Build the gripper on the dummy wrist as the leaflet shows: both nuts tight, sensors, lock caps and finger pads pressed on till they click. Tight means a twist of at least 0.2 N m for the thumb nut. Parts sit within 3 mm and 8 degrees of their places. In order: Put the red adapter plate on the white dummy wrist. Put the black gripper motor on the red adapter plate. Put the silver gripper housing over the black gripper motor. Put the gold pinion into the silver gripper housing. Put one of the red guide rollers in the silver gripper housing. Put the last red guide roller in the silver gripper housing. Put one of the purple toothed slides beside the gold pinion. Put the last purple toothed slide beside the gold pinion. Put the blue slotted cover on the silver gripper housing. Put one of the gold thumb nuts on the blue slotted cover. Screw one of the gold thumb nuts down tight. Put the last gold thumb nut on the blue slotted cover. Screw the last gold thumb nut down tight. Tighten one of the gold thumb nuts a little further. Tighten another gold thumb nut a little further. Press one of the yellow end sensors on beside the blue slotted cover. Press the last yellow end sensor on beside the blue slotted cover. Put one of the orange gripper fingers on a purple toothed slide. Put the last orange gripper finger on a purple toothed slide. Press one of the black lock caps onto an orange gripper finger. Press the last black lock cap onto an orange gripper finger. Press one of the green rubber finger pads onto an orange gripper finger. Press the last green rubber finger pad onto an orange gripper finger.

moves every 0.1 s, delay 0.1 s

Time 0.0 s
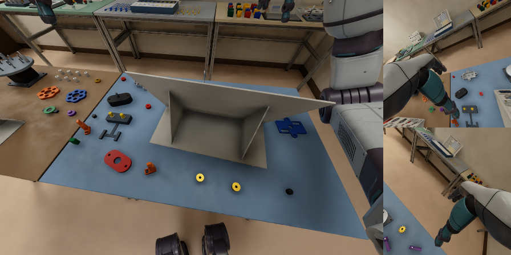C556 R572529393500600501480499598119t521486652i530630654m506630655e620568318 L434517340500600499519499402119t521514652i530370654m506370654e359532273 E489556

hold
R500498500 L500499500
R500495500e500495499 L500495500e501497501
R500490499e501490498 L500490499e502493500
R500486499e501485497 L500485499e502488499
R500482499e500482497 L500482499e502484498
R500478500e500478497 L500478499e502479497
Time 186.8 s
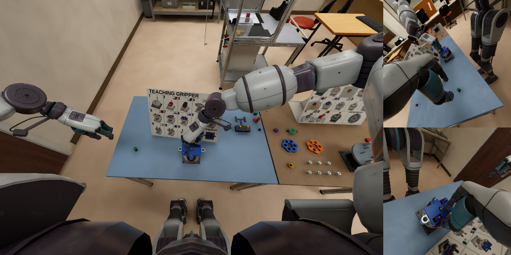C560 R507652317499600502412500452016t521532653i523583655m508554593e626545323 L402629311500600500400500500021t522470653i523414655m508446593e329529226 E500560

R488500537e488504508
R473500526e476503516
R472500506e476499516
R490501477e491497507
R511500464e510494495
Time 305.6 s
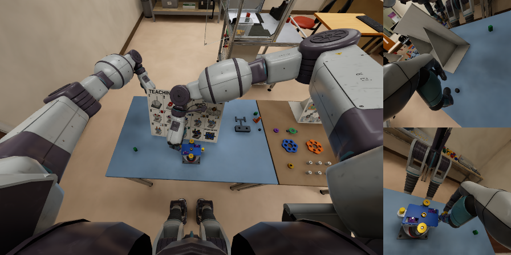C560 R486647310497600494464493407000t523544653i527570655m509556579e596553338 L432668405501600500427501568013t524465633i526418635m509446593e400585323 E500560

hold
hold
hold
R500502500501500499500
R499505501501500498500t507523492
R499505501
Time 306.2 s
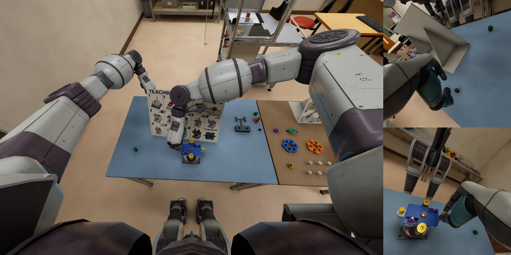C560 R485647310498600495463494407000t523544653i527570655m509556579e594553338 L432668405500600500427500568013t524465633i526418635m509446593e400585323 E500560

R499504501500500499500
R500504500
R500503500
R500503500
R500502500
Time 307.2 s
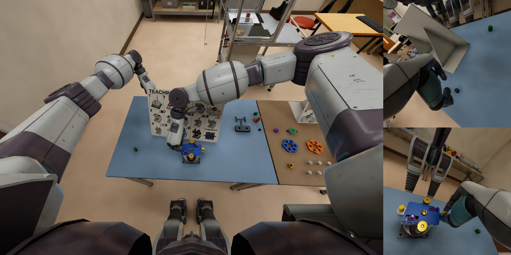C560 R485650310499600495463495407000t526544653i527570655m509556579e594555338 L432668405501600500427501568013t524465633i526418635m509446593e400585324 E500560

hold
Rt503523492
hold
R501500500
hold
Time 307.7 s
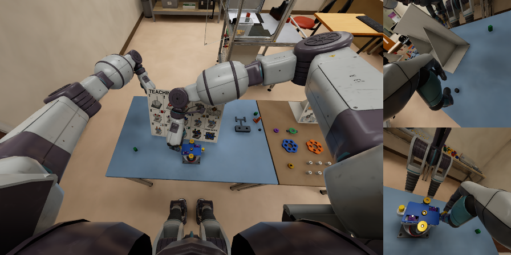C560 R485650310499600495463495407000t525544653i527570655m509556579e594555338 L432668405500600500427501568013t524465633i526418635m509446593e400585323 E500560

R501502500
R500504500
R500506500
R500500500
hold
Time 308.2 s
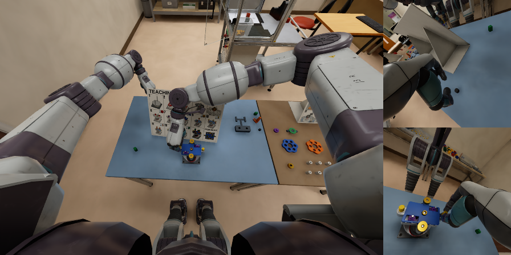C560 R485652310499600495463495407000t525544653i527571655m509556579e594556338 L432668405501600500427501568013t524465633i526418635m509446593e400586323 E500560

hold
hold
hold
hold
hold
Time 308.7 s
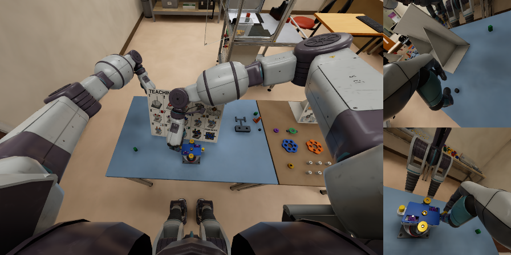C560 R485650310499600495463495407000t525544653i527571655m509556579e594555338 L432668405500600500427501568013t524465633i526418635m509446593e400585323 E500560

R500502501
R500504501
R500505501
R501505500
R501505500
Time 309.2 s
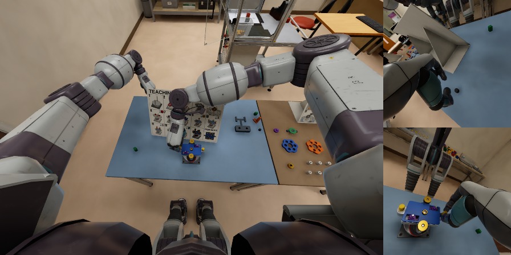C560 R485652310499600495463495407000t525544653i527571655m509556579e594556338 L432668405501600500427501568013t524465633i526418635m509446593e400585323 E500560

R501506500
hold
R500503500
R500502501
hold
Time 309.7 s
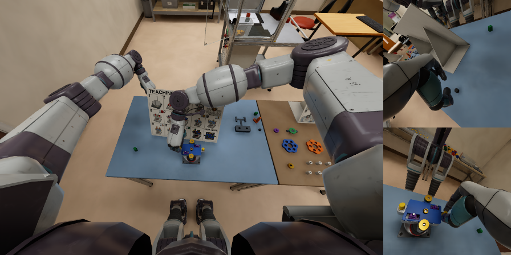C560 R485654310499600495463495407000t525544653i527571655m509556579e593558338 L432668406501600500427500568013t524465633i526418635m509446593e400585323 E500560

R501503500499500500500t503522492
hold
R500500500500500500500
hold
hold
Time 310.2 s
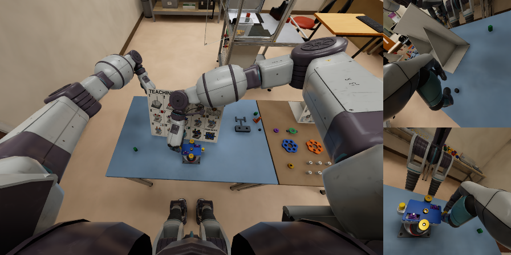C560 R485654310499600494463495407000t525544653i527571655m509556579e593558337 L432668405500600500427501568013t524465633i526418635m509446593e400585323 E500560

hold
hold
hold
R501501500
hold
R501502500
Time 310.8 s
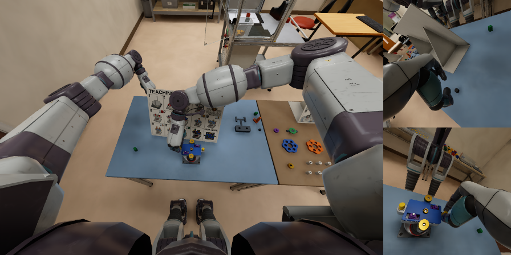C560 R485654310499600494463495407000t524544653i527571655m509556579e594558337 L432668405501600500427501568013t524465633i526418635m509446593e400585323 E500560

R500503500
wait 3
Rt502511497i501488496
R501500501t500501500i500499500
Rt500499500i500501500
R500499501
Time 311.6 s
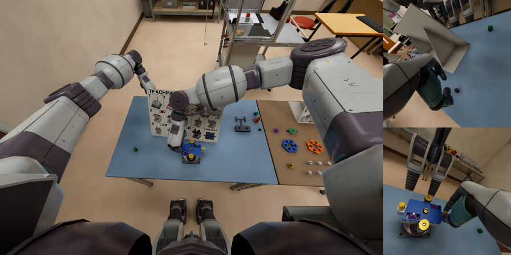C560 R485654310499600494463495407001t523543653i527573656m509556579e594558337 L432668405501600500427501568013t524465633i526418635m509446593e400585323 E500560

R500497500t501499500i500500499
R500493500t501499500
R500486500t501495500i500504500m500500501
R501481500t499491500i498509499m500499506
R509479501499501500500t498493500i497508500m500500507e513486498
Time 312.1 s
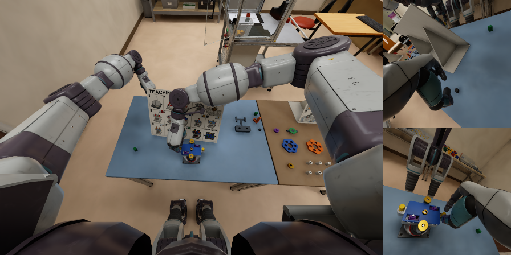C560 R486648310499600495463495407010t524537653i526579655m509555582e595556337 L432668405501600500427501568013t524465633i526418635m509446593e400585323 E500560

R519480501499503500500i497504500m500500507e524484493
R535486502500505500500m500500507e539486485
R548493502500506500500t499500500m500500503e551490478
R556500502499506500500m500500503e557494472
R558502502499507500500m500500503e556495468
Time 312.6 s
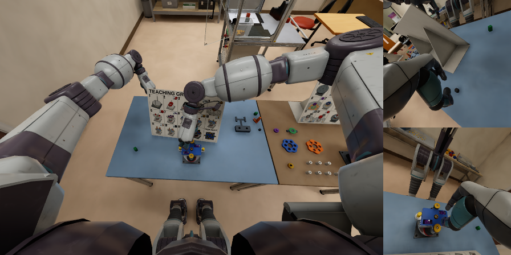C560 R507643311498600494455494411013t522535653i523582655m509555590e615550329 L432669405500600500427501568013t524465633i526418635m509446593e400586323 E500560

R557501504499507500500e554493464
R556501503499506500500e550493462
R556502502499506499500m500500501e547494460
R556503503500507499500e545494458
R557502503500507499500e542494456
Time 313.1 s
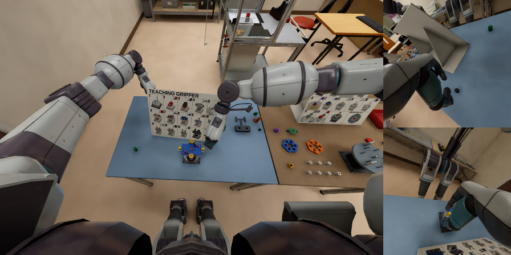C560 R536644313497600494444493417013t522535653i523582655m509555593e642547308 L432668406501600500427501568013t524465633i526418635m509446593e400585323 E500560

R557502503500506499500e538494456
R556502505499506499500e534494456
R554502509499506499500e528495460
R549502520500507499500e520495470
R541502533500507499500e510497485
